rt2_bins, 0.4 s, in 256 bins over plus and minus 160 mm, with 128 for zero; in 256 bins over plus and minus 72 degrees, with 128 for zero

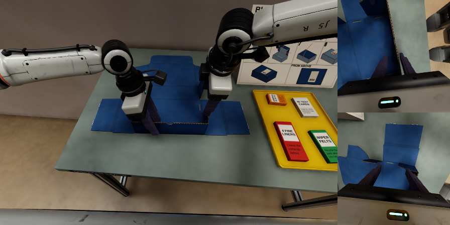R 493 -115 99, 22 -1 -98, -98 4 -22, 89. L 419 55 44, -8 -27 -96, -100 5 7, 44. Base. Head 2 54. Camera 143 2 497, 59 2 -81, 3 -100 0

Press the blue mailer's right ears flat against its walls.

0 131 128 146 128 129 128 75 130 126 101 128 128 128 167 128 128 128 128 128
